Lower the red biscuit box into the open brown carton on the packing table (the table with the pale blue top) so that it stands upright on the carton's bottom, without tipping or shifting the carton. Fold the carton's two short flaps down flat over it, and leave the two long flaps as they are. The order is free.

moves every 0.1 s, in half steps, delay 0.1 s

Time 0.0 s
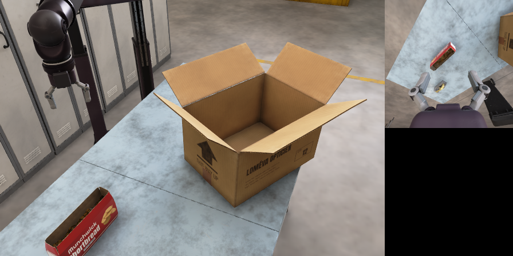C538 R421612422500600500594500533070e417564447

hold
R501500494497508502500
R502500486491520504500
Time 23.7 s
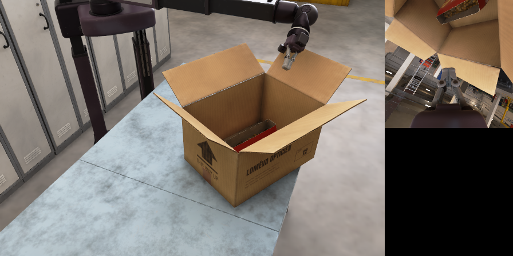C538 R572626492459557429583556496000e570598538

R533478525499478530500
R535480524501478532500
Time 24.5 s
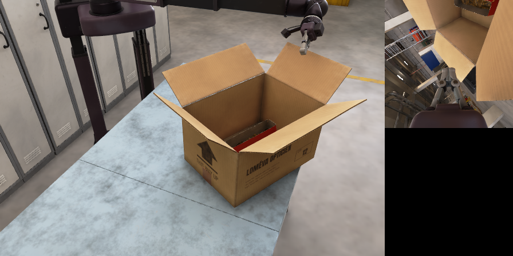C538 R587618503462542418547585521000e583598553

R541494530508482531500
R550494535509480530500
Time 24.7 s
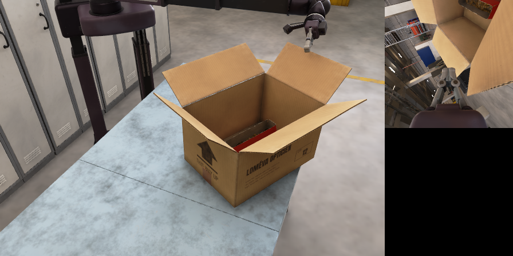C538 R591618506463540416535590527000e586598556

R558498540511480526500
R560516543517486513500
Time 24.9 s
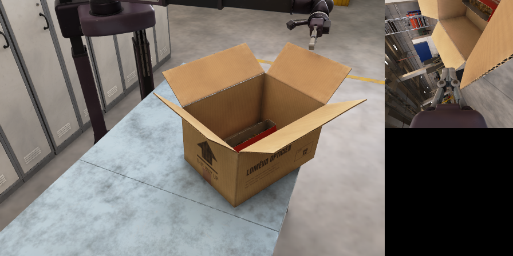C538 R596617509464539415523592532000e590598559

R554536538523492498500
R532548521529498489500
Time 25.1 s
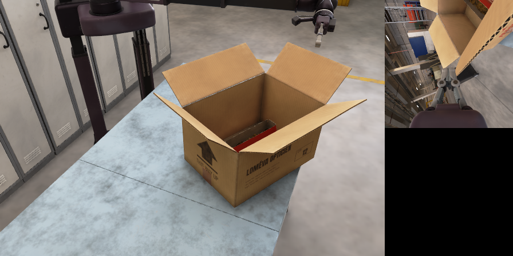C538 R603618514467542415515591539000e595598563

R508552504532502487500
R477542482526506489500
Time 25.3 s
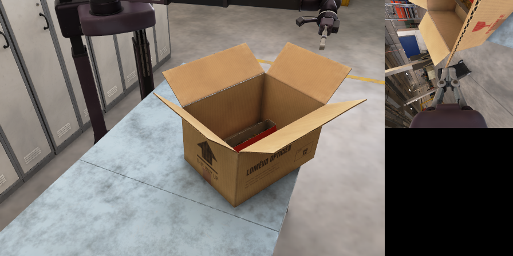C538 R607623517470551420517586548000e598598564

R454526467517508493500
R432502453502510499500
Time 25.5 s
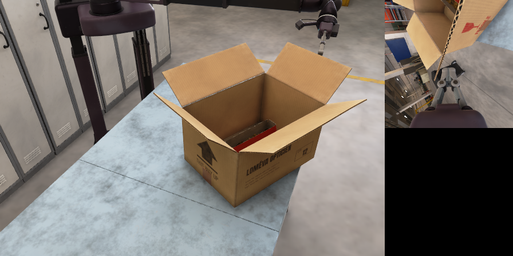C538 R605628515470561426522580556000e596598560

R420482444491510504500
R411482438489510505500
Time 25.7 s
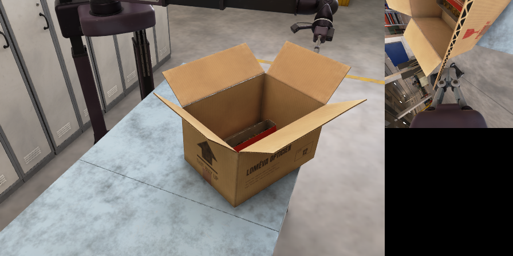C538 R599629511468562428524579557000e591598555

R410492437494510502500
R413506437503512498500
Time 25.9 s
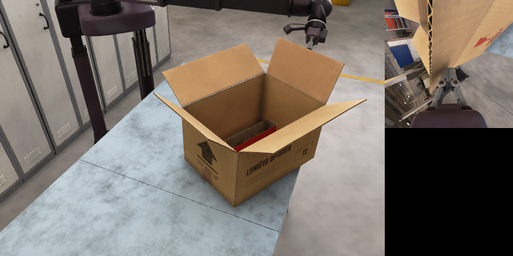C538 R589626504464558427525581553000e584598550

R417516439511514495500
R426528445519514489500
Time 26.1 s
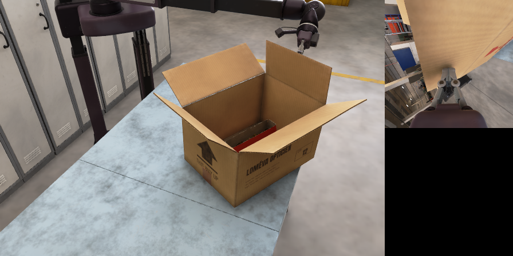C538 R580627497462559429528581552000e576598543

R439538456526512484500
R457542467530512481500
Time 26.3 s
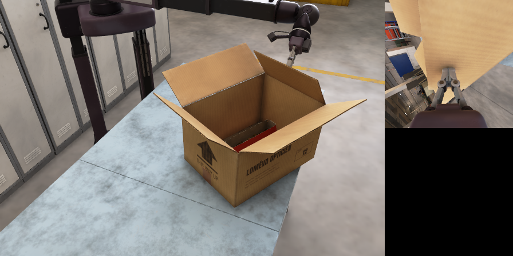C538 R572630491460565435533576555000e569598535

R471540477530510481500
R481538484531510478500
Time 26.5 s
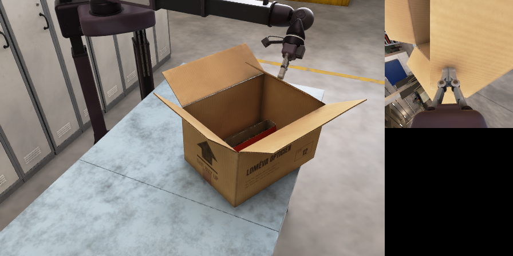C538 R566634487463574444541567561000e563598528

R485534489531510478500
R490530493531508478500
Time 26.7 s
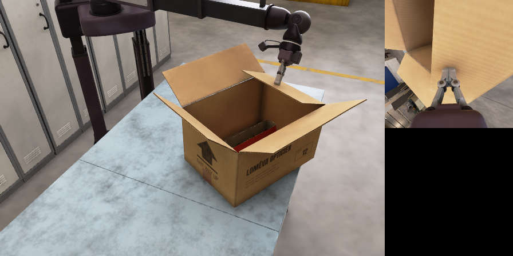C538 R564638485467582454548557567000e559598522

R493528493530508476500
R495524494528508477500
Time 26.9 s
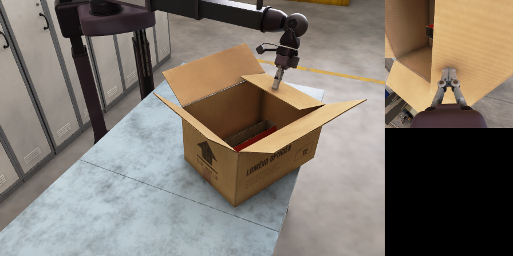C538 R563642484472589465554545571000e556598516

R493520493528508477500
R494516495528508477500
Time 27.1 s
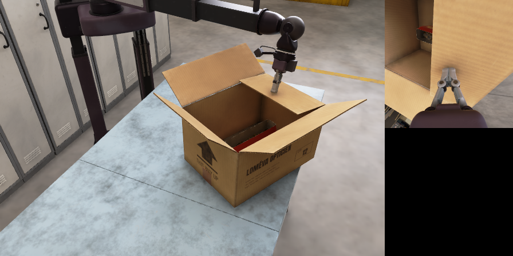C538 R562644484479595475560532573000e552598511

R494510495525508477500
R498506497524506478500
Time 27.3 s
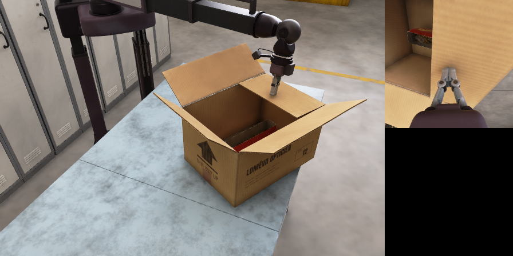C538 R562646483487598486564519574000e548598506

R498502497520506480500
R499500498513504488500
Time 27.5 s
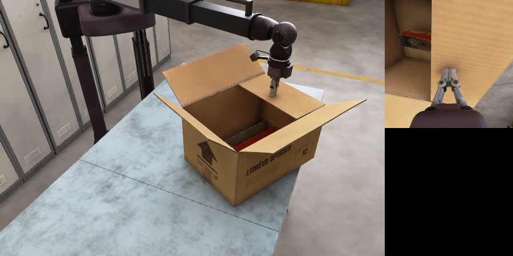C538 R561647483495600495567507574000e545598502

hold
hold
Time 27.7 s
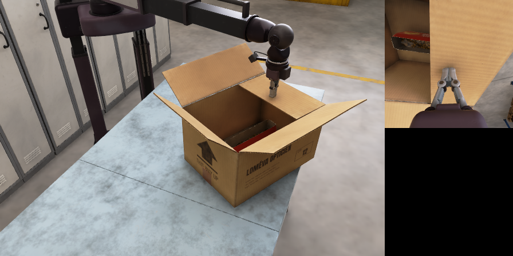C538 R561647482500600500569500573000e542598499

R490498493510504490500
R478496484521510478500
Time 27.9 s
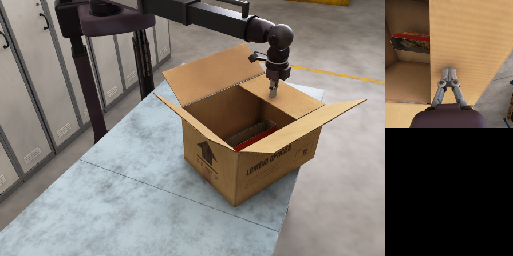C538 R561647483500600501569499573000e542598499

R469492478525512473500
R466486477525512473500
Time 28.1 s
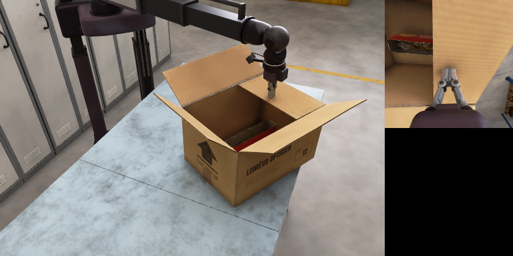C538 R559647481508599508571489570000e537598494

R466482477525512473500
R464480474525514473500
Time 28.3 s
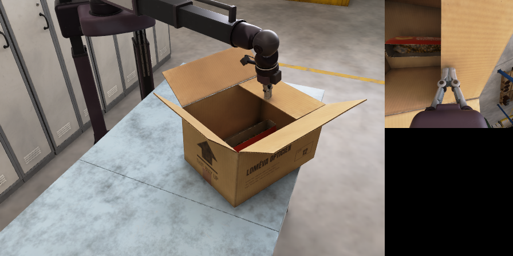C538 R556645478518597516572475565000e529598489

R459478470522514472500
R455472468521514470500
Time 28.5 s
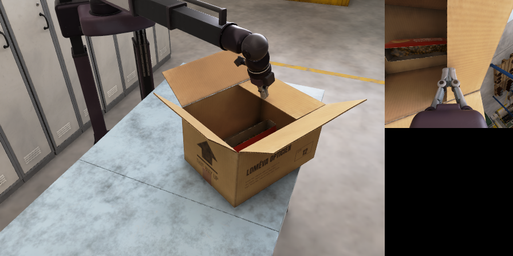C538 R552643476529593524572463559000e521598483

R449468467521514470500
R444464464521514470500
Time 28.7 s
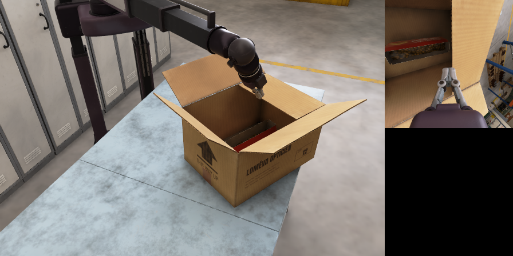C538 R547641472540587529570451551000e512598478

R440462457519516472500
R436460455518516470500
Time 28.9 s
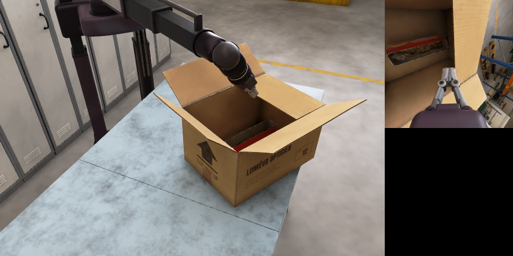C538 R541637469551579533567439543000e502598473

R428458451517516468500
R422458446515516470500
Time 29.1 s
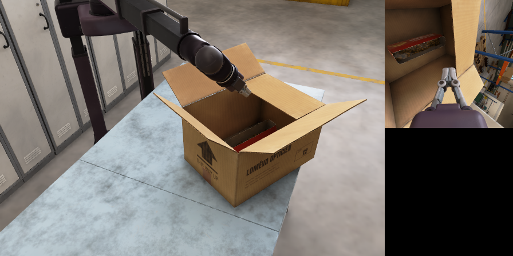C538 R534633464561571535562430535000e491598468

R418458443513518473500
R416462442511518475500
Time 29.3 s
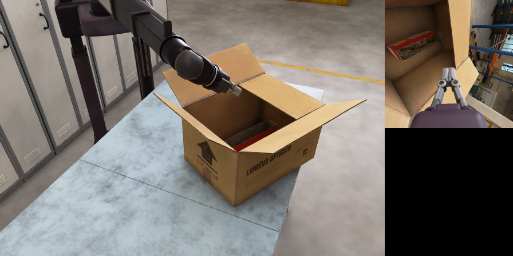C538 R526628458571562534555421527000e480598463

R414464441509516479500
R411468438508514480500
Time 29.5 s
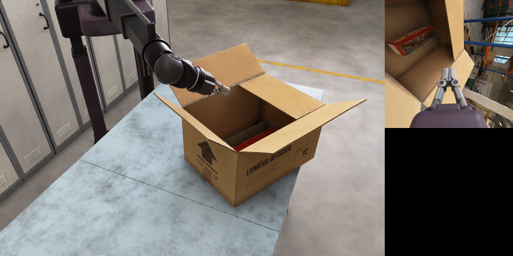C538 R517624452578553532549415520000e469598459

R411474438506514484500
R411480438503516488500
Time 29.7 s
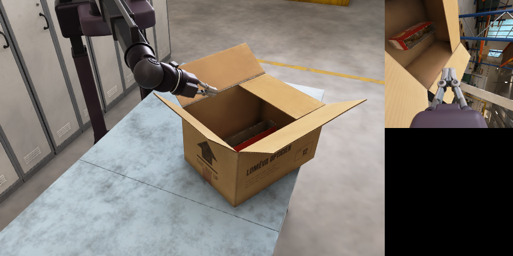C538 R508621445584546529544411515000e458598454

R411484438503516490500
R412488440503514493500
